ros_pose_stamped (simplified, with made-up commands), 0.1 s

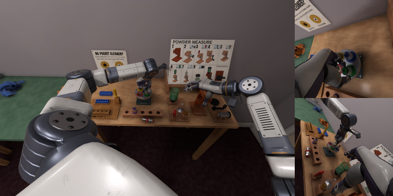R 577 149 1056, 0 34 -94, -1 94 34, 96, tips 15 -12 123, 21 106 124, 4 106 125, -13 107 122, -28 104 102. L 540 443 945, -5 -20 -98, -27 -94 20, 16, tips 15 -25 125, 15 -69 126, 6 -43 74, -10 -41 65, -21 -39 59. Base. Head 42 47. Camera 109 53 1484, 51 46 -73, 67 -74 0
right_pose: {position: {x: 0.5773, y: 0.1488, z: 1.0555}, orientation: {x: 0.007, y: -0.985, z: -0.173, w: 0.001}}
right_gripper: {position: 0.0960}
right_thumb: {thumb_x: 0.0150, thumb_y: -0.0120, thumb_z: 0.1231}
right_index: {index_x: 0.0211, index_y: 0.1057, index_z: 0.1242}
right_middle: {middle_x: 0.0039, middle_y: 0.1063, middle_z: 0.1253}
right_ring: {ring_x: -0.0125, ring_y: 0.1067, ring_z: 0.1216}
right_little: {little_x: -0.0281, little_y: 0.1044, little_z: 0.1022}
left_pose: {position: {x: 0.5404, y: 0.4433, z: 0.9446}, orientation: {x: 0.985, y: -0.140, z: -0.011, w: 0.102}}
left_gripper: {position: 0.0158}
left_thumb: {thumb_x: 0.0153, thumb_y: -0.0250, thumb_z: 0.1247}
left_index: {index_x: 0.0149, index_y: -0.0686, index_z: 0.1256}
left_middle: {middle_x: 0.0062, middle_y: -0.0431, middle_z: 0.0743}
left_ring: {ring_x: -0.0099, ring_y: -0.0407, ring_z: 0.0650}
left_little: {little_x: -0.0215, little_y: -0.0390, little_z: 0.0594}
base: {forward: 0.0000, left: 0.0000, turn_left: 0.000}
head: {pan: 0.731, tilt: 0.816}

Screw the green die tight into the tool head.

right_pose: {position: {x: 0.5772, y: 0.1485, z: 1.0557}, orientation: {x: 0.007, y: -0.985, z: -0.173, w: 0.001}}
left_pose: {position: {x: 0.5405, y: 0.4427, z: 0.9434}, orientation: {x: 0.990, y: 0.096, z: 0.010, w: 0.102}}
left_thumb: {thumb_x: 0.0152, thumb_y: -0.0252, thumb_z: 0.1247}
left_index: {index_x: 0.0147, index_y: -0.0679, index_z: 0.1255}
left_middle: {middle_x: 0.0061, middle_y: -0.0433, middle_z: 0.0746}
left_ring: {ring_x: -0.0099, ring_y: -0.0406, ring_z: 0.0650}
left_little: {little_x: -0.0212, little_y: -0.0390, little_z: 0.0594}
base: {forward: -0.0001, left: 0.0001, turn_left: 0.000}
head: {pan: 0.729, tilt: 0.816}
